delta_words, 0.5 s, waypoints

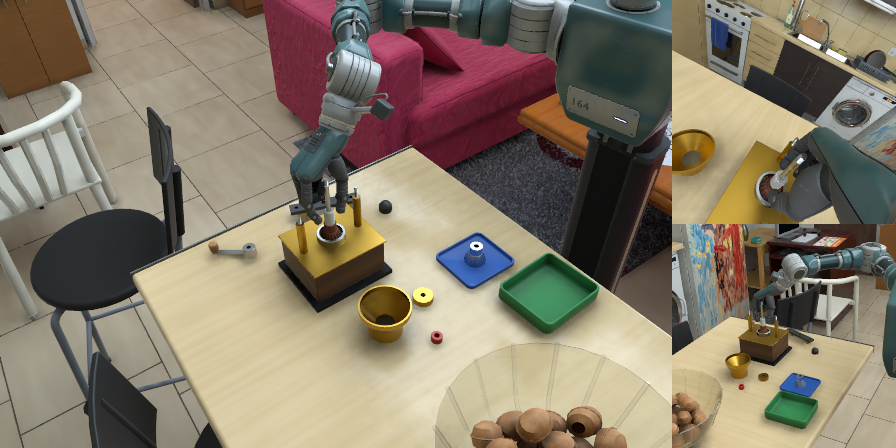R -58 655 752, 14 97 -20, -84 1 -54, 16, tips 15 25 125, 15 69 126, 6 43 74, -10 40 66, -22 39 60. Camera 796, -5 67 74, 100 7 0

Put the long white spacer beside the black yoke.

R left 1 tipaway 0 close 16t500512498i500489498m500500499r500500499l501500498
